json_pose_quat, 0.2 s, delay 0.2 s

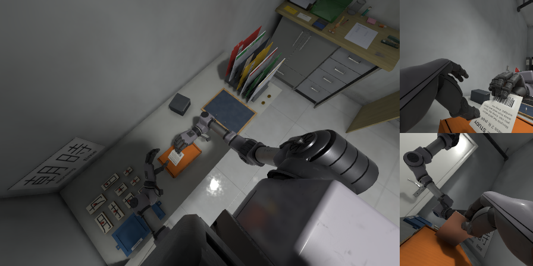R 379 -59 145, 5 88 -47, 2 47 88, 0, tips 15 44 122, 21 54 125, 5 54 125, -11 47 120, -29 51 110. L 425 27 150, 19 -91 -38, -76 11 -64, 77, tips 15 -1 124, 25 -93 125, 5 -93 125, -15 -93 122, -38 -92 108. Base. Camera 196 -38 901, 22 -23 -95, -73 -69 0
{"right": {"position": [0.379, -0.059, 0.145], "rotation": [0.017, 0.022, 0.857, 0.515], "gripper": 0.000, "thumb": [0.015, 0.044, 0.122], "index": [0.021, 0.054, 0.125], "middle": [0.005, 0.054, 0.125], "ring": [-0.011, 0.047, 0.120], "little": [-0.029, 0.051, 0.110]}, "left": {"position": [0.425, 0.027, 0.150], "rotation": [0.166, 0.402, -0.725, 0.533], "gripper": 0.077, "thumb": [0.015, -0.001, 0.124], "index": [0.025, -0.093, 0.125], "middle": [0.005, -0.093, 0.125], "ring": [-0.015, -0.093, 0.122], "little": [-0.038, -0.092, 0.108]}, "base": [0.000, 0.000, 0.000]}

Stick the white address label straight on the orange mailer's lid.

{"right": {"position": [0.379, -0.082, 0.115], "rotation": [0.017, 0.022, 0.858, 0.513], "thumb": [0.019, 0.061, 0.115], "index": [0.020, 0.040, 0.118], "middle": [0.005, 0.043, 0.119], "ring": [-0.011, 0.046, 0.120]}, "left": {"position": [0.417, -0.013, 0.141], "rotation": [0.167, 0.402, -0.726, 0.533]}}
